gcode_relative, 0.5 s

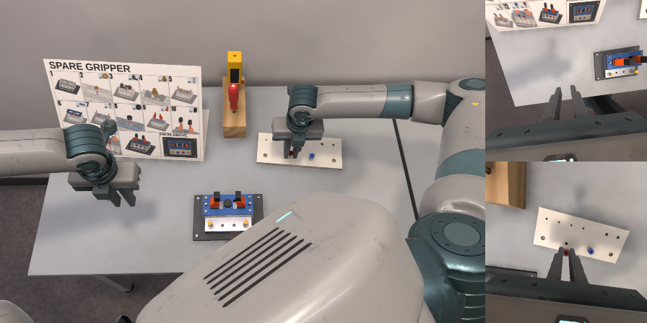R 519 -268 62, 1 0 -100, -29 -96 0, 15. L 455 194 209, 0 0 -100, -29 -96 0, 23. Base. Camera 72 36 1053, 42 -15 -90, -31 -95 1

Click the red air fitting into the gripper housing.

T1 G91 G1 X-101.6 Y33.7 Z38.9 A0.0 B0.0 C0.0 S8.6
T2 G91 G1 X-0.3 Y-0.1 Z0.2
